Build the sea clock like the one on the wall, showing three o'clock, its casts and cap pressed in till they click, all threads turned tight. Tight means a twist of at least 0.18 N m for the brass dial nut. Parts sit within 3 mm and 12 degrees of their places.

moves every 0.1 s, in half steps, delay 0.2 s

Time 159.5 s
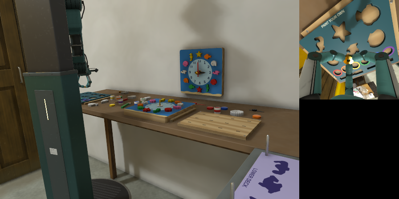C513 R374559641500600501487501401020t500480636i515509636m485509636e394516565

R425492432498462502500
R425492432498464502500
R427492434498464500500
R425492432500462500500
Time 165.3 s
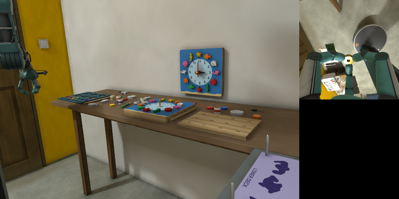C513 R319552565500600500511500401020t500480636i515509636m485509636e348499487

R502500502 B492501490
B500501494
R502500502 B507501487
B515501475
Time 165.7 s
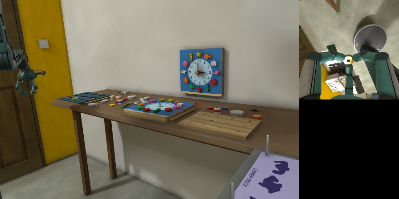C513 R317552562500600500504500400020t500480636i515509636m485509636e341499483

B522500463
R504500501 B528499451
R506500501i494495496m505496496 B534499442
Ri494495496m505495496 B540498435
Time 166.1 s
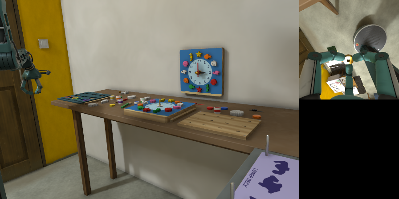C513 R327552564500600500500500400020t500480636i515509636m485509636e347499484

Ri494495496m505495496 B545497428
Ri494495496m505495496 B549496420
R504500497i494495496m505495496 B552496417
Ri494495496m505495496 B554495414
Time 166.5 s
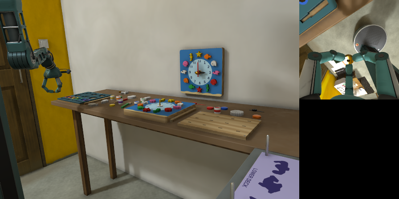C513 R358553567500600500483500401020t500480636i515509636m485509636e364499484

Ri494495496m505495496 B556495412
Ri495495496m505495496 B557494412
Ri495495496m505495496 B558494414
Ri495495496m505495496 B556494416
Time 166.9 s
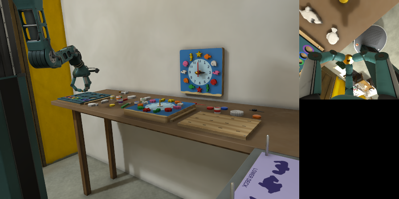C513 R403553562500600500461500408020t500480636i515509636m485509636e389499480

Ri495495496m505495496 B554495421
Rt500504498i495495496m505495496 B551495426
Ri495495496m505495496 B548496432
Ri495495496m505495496 B544496438
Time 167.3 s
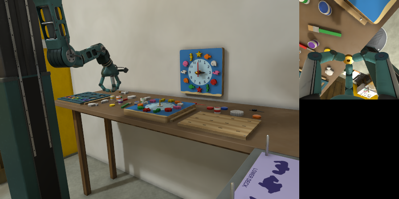C513 R447553545499600500439500421020t500480636i515509636m485509636e413499469

Ri495495496m505495496 B538497446
R498498500500500498500i495495496m505495496 B532497454
R496498503i495495496m505495496 B526498464
Ri495495496m505495496 B520498474
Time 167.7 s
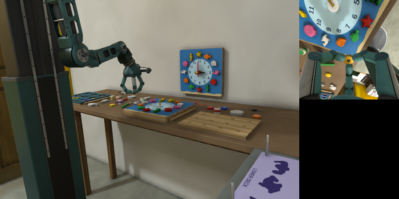C513 R477553525499600500425500434020t500480636i515509636m485509636e429499457

Ri495495496m505495496 B512498484
R496500503i495495496m505495496 B505499492
Ri495495496m505495496 B505499503
Ri495495496m505495496 B511499513
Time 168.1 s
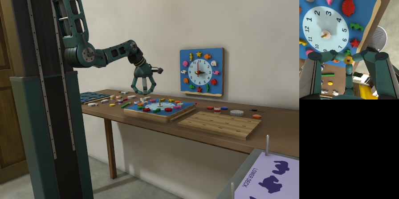C513 R490553514500600500420500440020t500480636i515509636m485509636e436499450

Ri495495496m505495496 B520499527
R504500497i495495496m505495496 B529500542
Ri495495496m505495496 B538501557
R506500499500498502500i495495496m505495496 B546502568
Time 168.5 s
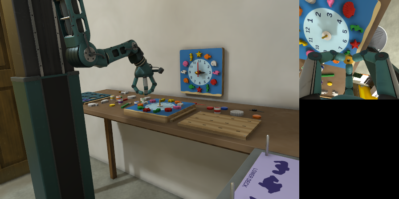C513 R490552514501600500421500438020t500480636i515509636m485509636e440499448

Ri495495496m505495496 B551503576
R500500502i495495496m505495496 B556504583
Ri495495496m505495496 B559505588
Ri495495496m505495496 B561506589
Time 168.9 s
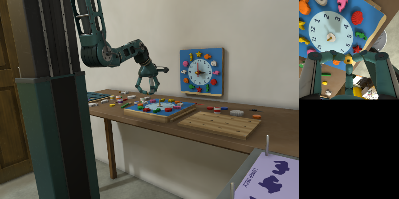C513 R496552515500600500433500426020t500480636i515509636m485509636e456499443

Ri495495496m505495496 B562506589
Ri495495496m505495496 B562506586
Ri495495496m505495496 B560506582
Ri495495496m505495496 B556506576
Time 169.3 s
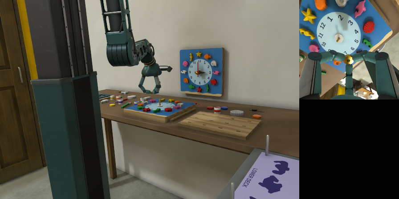C513 R500552519500600500452500412020t500480636i515509636m485509636e479499440

Ri495495496m505495496 B550505568
Ri495495496m505495496 B544504557
Ri495495496m505495496 B537504547
R498500500i495495496m505495496 B529503536
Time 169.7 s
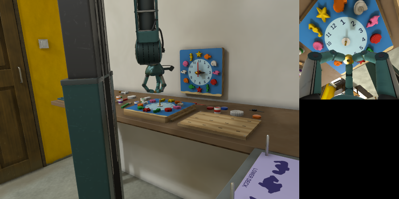C513 R504552525500600500473500404020t500480636i515509636m485509636e500499442

Ri495495496m505495496 B520502523
Ri495495496m505495496 B511502510
R498498498i495495496m505495496
Ri495495496m505495496
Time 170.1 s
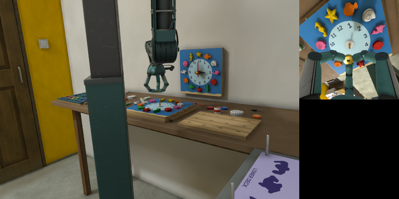C513 R506553528500600500485500401020t500480636i515509636m485509636e512499445

Ri495495496m505495496
Ri495495496m505495496
R502500502500502500500i495495496m505495496
Ri495495496m505495496
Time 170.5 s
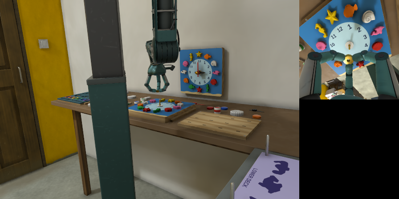C513 R506552528500600500485500401020t500480636i515509636m485509636e513499445

R500500500i495495496m505495496
Ri495495496m505495496
Ri495495496m505495496
Ri495495496m505495496
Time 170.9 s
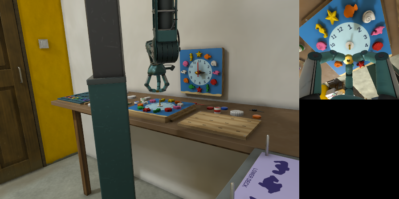C513 R506553528500600500484500401020t500480636i515509636m485509636e513499445

R500500502i495495496m505495496 B500500500
R504506514500496500500i495495496m505495496
R506514527500490500500i495495496m505495496
R507522535500488500500i495495496m505495496
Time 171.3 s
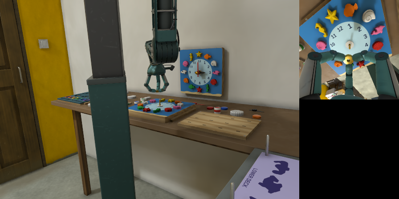C513 R506553528500600500484500401020t500480636i515509636m485509636e512499445

R505528536500490500500i495495496m505495496
R506528525500494500500i495495496m505495496
R504526512i495495496m505495496
R500518502i495495496m505495496
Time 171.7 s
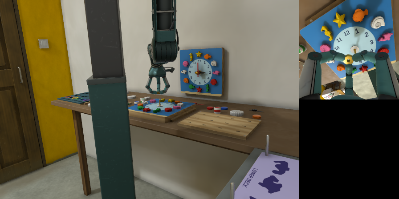C513 R507557534500600500491500400020t500480636i515509636m485509636e512498451

R500508498i495495496m505495496
R500502500i495495496m505495496
Ri495495496m505495496
Rt500504497i495495496m505495496
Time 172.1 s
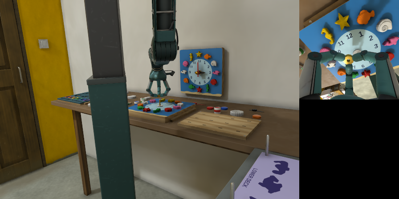C513 R507561536500600499492499400020t500480636i515509636m485509636e512498453

Ri495495496m505495496
R499500496i495495496m505495496
R500500484t500504498i495495496m505495496
R502502471i495495496m505495496
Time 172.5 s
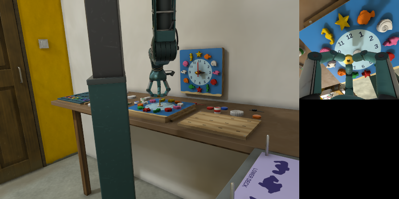C513 R507561536500600500492500400020t500480635i515509636m485509636e512498453

R503504463i495495496m505495496
R503506463i495495496m505495496
R502510475i495495496m505495496
R502518490i495495496m505495496
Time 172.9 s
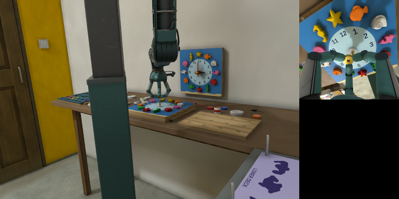C513 R508561530500600500492500400020t500480635i515509636m485509636e513499448

R502530498i495495496m505495496
R500540500i495495496m505495496
R500534500i495495496m505495496
R500522500i495495496m505495496
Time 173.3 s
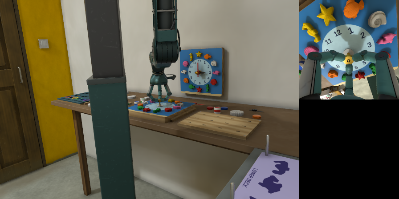C513 R508566528500600499492499400020t500480635i515509636m485509636e513499445

R500510500i495495496m505495496
Ri495495496m505495496
Ri495495496m505495496
Ri495495496m505495496
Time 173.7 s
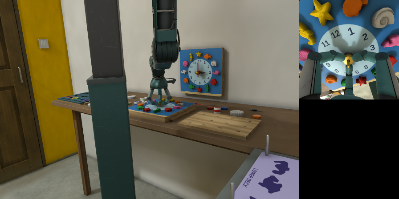C513 R508570528500600500492500400020t500480635i515509636m484509636e513499446

R500502500500504500500t500505498i494494496m506494496
R500502500500532500500t500506497i492493494m508493494
R500502500500564500500i492493494m508492494
R498502500500588500500i492493494m508492494
R498502502500600500500i492493494m508492494
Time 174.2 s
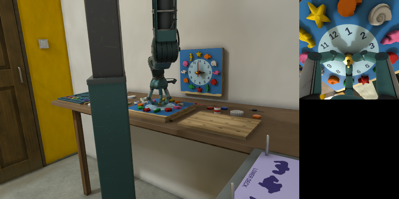C513 R508570528500600500478500402020t500481635i515509635m484509635e513499446

R500500502500608500500i492493494m508492494
R500500502500612498500i492493494m508492494
R500500502500612498500i492493494m508492494
R500500502500612500500i492493494m508492494
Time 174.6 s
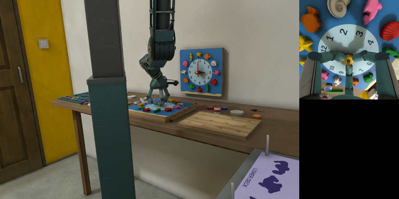C513 R508570528499600500419499441020t500481635i515509635m484509636e510497454

R500500502500612500500i492493494m508492494
R500500502498612500500i492493494m508492494
R500500502498610500500i492493494m508492494
R502500502498610500500i492493494m508492494
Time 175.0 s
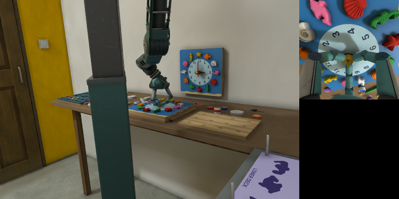C513 R508570528500600501401500517020t500481635i515509635m485509636e506493468

R502500502498612500500i492493494m508492494
R502500502500612502500i492493494m508492494
R502500500500612502500i492493494m508492494
R502500500500612502500i492493494m508492494
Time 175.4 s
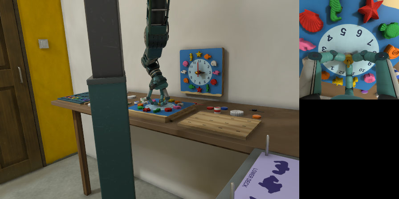C513 R508570529501600500443500582020t500481635i515509636m485509636e506485482

R502500500498612502500i492493494m508492494
R502500500498612502500i492493494m508492494
R502500500500612502500i492493494m508492494
R502500500502612502500i492493494m508492494
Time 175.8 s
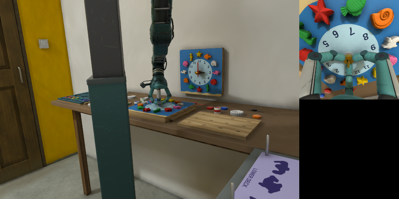C513 R508570529501600500518500598020t500481635i515509636m485509636e512482487

R500500500502612502500i492493494m508492494
R500500500502612502500i492493494m508492493
R500500500502612502500i492493494m508492493
R500500500502612502500i492493494m508492493
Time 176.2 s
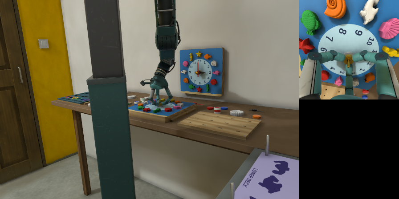C513 R508570528501600499583499556020t500481636i515509636m485509636e517488479

R500500500502612502500i492493494m508492493
R500500500502610502500i492493494m508492493
R500500500500610502500i492493494m508492493
R500500500500610500500i492493494m508492493
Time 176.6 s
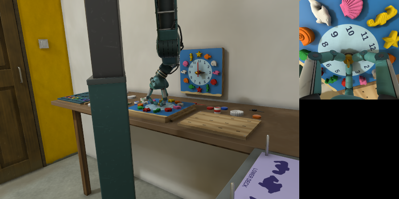C513 R508570528500600500598500480020t500480636i515509636m485509636e518495464

R498500500502590500500i492493494m508492493
R498500500504548499500i492493494m508492493
R498500502502516502500i492493494m508492493
Ri492493494m508492493
